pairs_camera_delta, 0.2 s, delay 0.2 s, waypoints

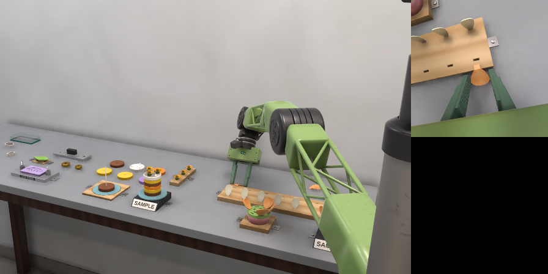R 116 170 1636, -21 95 -22, -93 -13 35, 38. Base. Camera 695, 2 -95 -32

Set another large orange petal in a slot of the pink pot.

position x=-1 y=-16 z=-8 rotation rx=+5.7 ry=+8.1 rz=-12.8 grip=-1 | base forward=+0 left=+0 turn_left=+0.0
